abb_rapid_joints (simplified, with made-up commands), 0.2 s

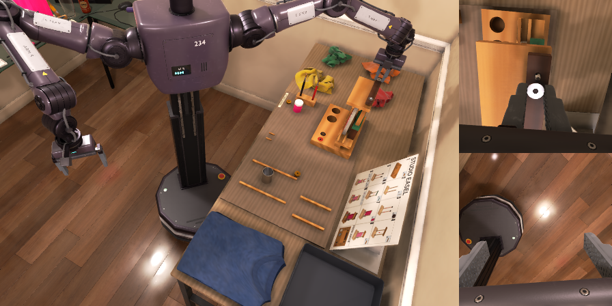R joints 12 118 -20 129 -67 17 125, 321 -399 1159, 0 0 -100, 0 -100 0, 110. L joints -13 110 -57 46 -37 59 21, 161 829 1133, 0 0 -100, 73 68 0, 19. Torso joints 900. Base. Camera 999 -154 2000, -57 21 -80, 30 95 3
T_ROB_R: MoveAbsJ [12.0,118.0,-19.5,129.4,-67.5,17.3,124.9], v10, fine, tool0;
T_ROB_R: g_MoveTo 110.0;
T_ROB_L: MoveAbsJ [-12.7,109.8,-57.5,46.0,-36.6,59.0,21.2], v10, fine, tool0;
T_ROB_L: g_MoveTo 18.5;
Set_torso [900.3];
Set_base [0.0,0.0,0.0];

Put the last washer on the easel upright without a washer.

T_ROB_R: MoveAbsJ [11.9,118.0,-19.4,129.4,-67.5,17.3,124.9], v10, fine, tool0;
T_ROB_L: MoveAbsJ [-12.9,109.8,-57.4,45.9,-36.6,59.0,21.3], v10, fine, tool0;
T_ROB_L: g_MoveTo 0.0;
Set_base [0.0,0.1,0.0];
